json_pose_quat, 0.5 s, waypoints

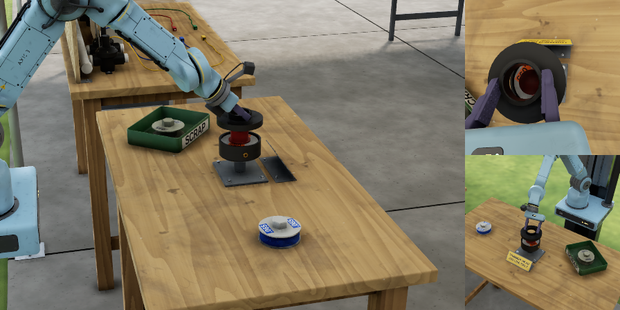R 683 -6 166, 70 17 -69, 24 -97 0, 56. Camera 250 -1675 837, 21 89 -41, 97 -24 0
{"arm": {"position": [0.683, -0.006, 0.166], "rotation": [0.048, -0.913, -0.111, -0.389], "gripper": 0.056}}

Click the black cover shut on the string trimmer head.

{"arm": {"position": [0.683, -0.007, 0.133], "gripper": 0.047}}
